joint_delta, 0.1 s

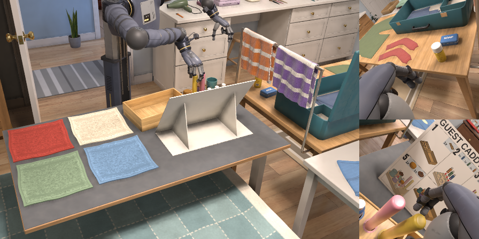R joints 86 38 -104 125 41 -91 110, 480 -131 184, 3 -1 -100, 95 -31 3, 42, tips 15 18 125, 23 75 125, 6 75 125, -10 40 66, -22 39 59. L joints 22 105 -46 138 40 -38 83, 399 351 218, 8 -16 -98, -98 -18 -5, 78, tips 15 0 124, 24 -93 126, 6 -93 125, -10 -40 66, -21 -39 59. Torso joints 764. Base. Camera 1239 -1654 1004, -41 74 -53, 87 50 3

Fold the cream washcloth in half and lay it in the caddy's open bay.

R503500503501504498498501t500499500i500500500m500500500r500500500l500500500 L500500500500500500500501t500500500i500500500m500500500r500500500l500500500 B500500500
